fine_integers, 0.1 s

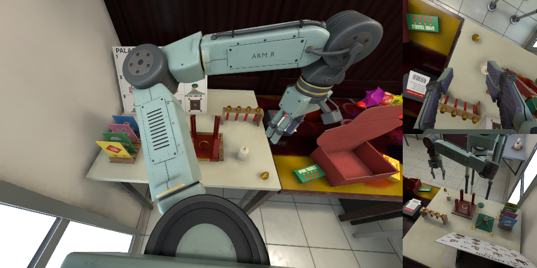R 530 -218 209, 0 0 -100, -42 91 0, 58. Base. Camera 232 5 547, 63 4 -78, 7 -100 0
53036,-21831,20909,6789,-30665,43,5835,0,0,0

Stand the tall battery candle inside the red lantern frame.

54465,-17824,18310,9175,-30039,44,5832,-8,5,2
